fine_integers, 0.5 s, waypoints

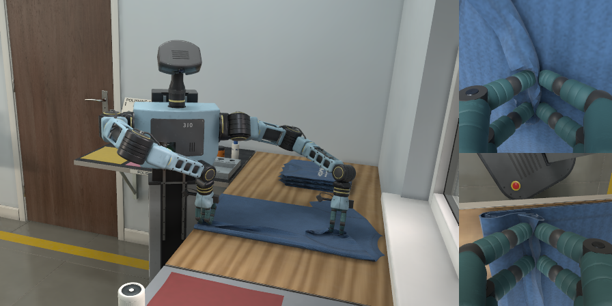R 156 114 27, -19 9 -98, -87 44 21, 1, tips 19 -10 129, 19 7 128, -19 8 128, -19 -8 129. L 280 599 25, 23 -11 -97, -86 43 -26, 0, tips 19 9 129, 19 -7 128, -19 -8 129, -19 7 128. Base. Camera 1684 -106 779, -94 18 -30, 18 98 5
15588,11449,2681,15863,-25683,-2679,85,1857,-1036,12876,1857,669,12841,-1857,751,12828,-1857,-804,12850,27970,59920,2490,-15680,25421,-3291,0,1853,928,12867,1857,-682,12820,-1857,-825,12864,-1857,750,12836,0,0,0

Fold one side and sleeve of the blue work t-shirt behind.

15036,11721,2819,15817,-25602,-2880,0,1857,-339,12583,1857,-416,12249,-1857,-432,12238,-1857,394,12266,27414,60163,2617,-15789,25572,-3085,0,1853,332,12683,1857,306,12426,-1857,287,12401,-1857,-224,12372,-1,1,2
